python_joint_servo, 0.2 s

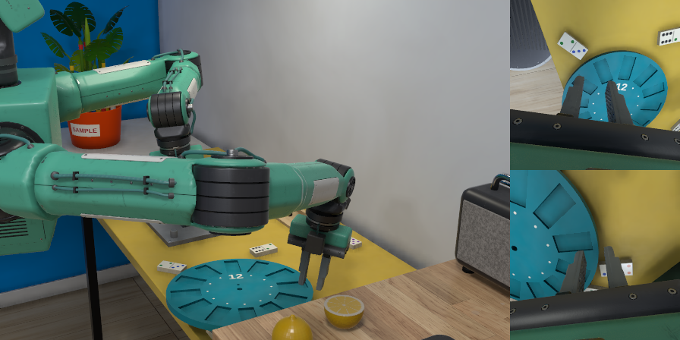R joints 98 39 -110 92 -77 78 -7, 608 -218 832, -13 3 -99, 83 -55 -13, 25. L joints 95 22 -90 128 88 -88 10, 396 13 920, 11 -4 -99, 99 -9 12, 29. Torso joints 542. Base. Camera 227 -1296 1461, 23 92 -33, 97 -24 0
right.servo_j([1.705, 0.685, -1.925, 1.603, -1.350, 1.356, -0.130])
right.gripper.move(0.025)
left.servo_j([1.657, 0.391, -1.567, 2.229, 1.533, -1.544, 0.174])
left.gripper.move(0.029)
torso.move(0.542)
base.move(0.000, 0.000, 0.000)

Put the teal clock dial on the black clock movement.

right.servo_j([1.696, 0.690, -1.928, 1.599, -1.356, 1.344, -0.123])
left.servo_j([1.588, 0.316, -1.646, 2.225, 1.403, -1.475, 0.028])
left.gripper.move(0.025)
torso.move(0.545)
